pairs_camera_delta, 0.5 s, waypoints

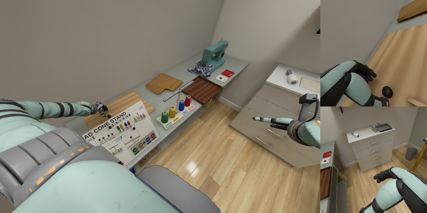R 392 55 396, -25 -8 97, 94 22 26, 81, tips 13 -10 103, 18 89 104, 3 90 105. L -403 49 793, 19 62 76, 19 74 -65, 52, tips 13 -7 105, 18 -71 106, 4 -71 105. Base. Head 32 47. Camera 684, -2 -66 -75

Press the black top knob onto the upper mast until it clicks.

R: position x=+1 y=+0 z=+0 rotation rx=+0.1 ry=+0.1 rz=+0.0 | L: position x=+5 y=+18 z=+21 rotation rx=+0.0 ry=+0.0 rz=+0.6 grip=-10 thumb thumb_x=+0 thumb_y=-5 thumb_z=+0 index index_x=+0 index_y=+4 index_z=+0 middle middle_x=+0 middle_y=+5 middle_z=+0 | base forward=-1 left=+0 turn_left=+0.0
